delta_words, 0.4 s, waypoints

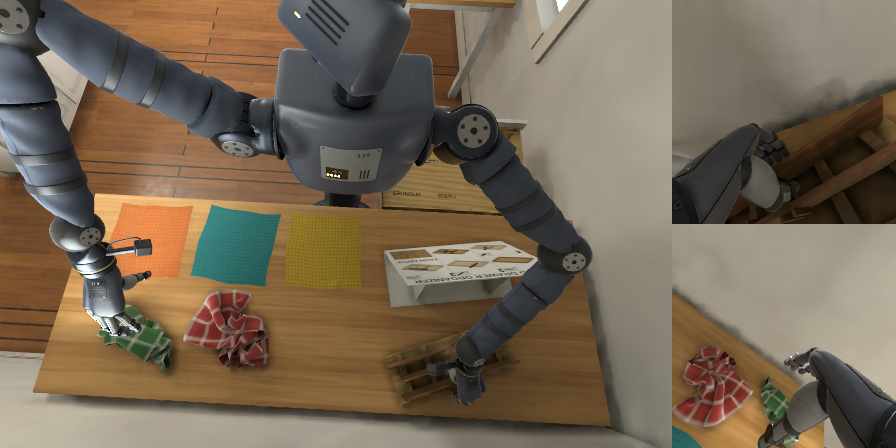R -424 705 44, 0 100 0, -5 0 -100, 96, tips 15 -12 123, 21 106 124, 4 106 125, -13 107 122, -28 104 102. L 360 1011 -170, 0 100 0, -29 0 96, 36, tips 15 -21 124, 21 -72 125, 4 -72 125, -12 -73 122, -28 -75 109. Base. Camera 1202, 1 95 30, 100 -1 0

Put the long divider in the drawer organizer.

R right 0 tipaway 0t500500500 L close 13t500494500i500507500m500509500r500509500l500508500 B500500500
